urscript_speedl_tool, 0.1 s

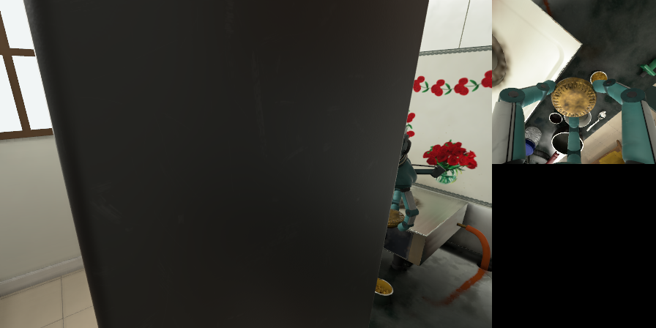R 355 316 567, 12 99 4, -72 12 -69, 67, tips 0 -42 152, 36 21 152, -37 21 152. Base. Camera 503, 0 30 95, 100 0 0

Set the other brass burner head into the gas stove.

speedl(in_tool([-0.048, -0.221, -0.074, 0.15, -0.04, -0.19]), a=5)
rq_move(165)
set_thumb([0.000, 0.000, 0.000])
set_index([0.000, 0.000, 0.000])
set_middle([0.000, 0.000, 0.000])
set_base([0.000, 0.000, 0.00])
